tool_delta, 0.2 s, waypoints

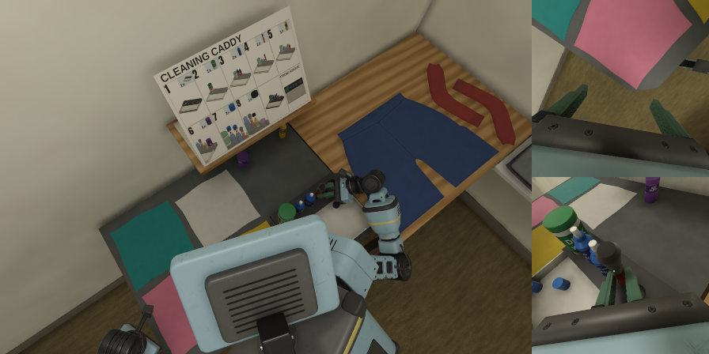R 215 1133 431, -77 63 4, 4 -1 100, 17. L -331 1026 -69, 0 100 0, 85 0 -52, 110. Base. Camera 1210, 0 92 40, 100 0 0

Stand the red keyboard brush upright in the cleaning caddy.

R500500500500500500515 L500500500 B500500500
